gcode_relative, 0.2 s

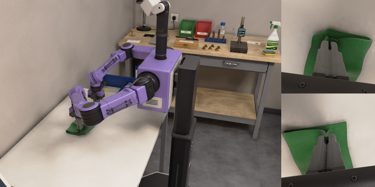R 449 -4 196, 0 0 -100, -100 0 0, 5. L 446 230 196, 0 0 -100, 100 0 0, 3. Base. Camera -303 1505 1159, 26 -85 -46, -95 -30 2

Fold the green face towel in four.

T1 G91 G1 X-2.9 Y0.6 Z-9.4 A0.0 B0.0 C0.5 S6.9
T2 G91 G1 X-1.7 Y0.3 Z-8.4 A0.0 B-0.1 C0.5 S0.0
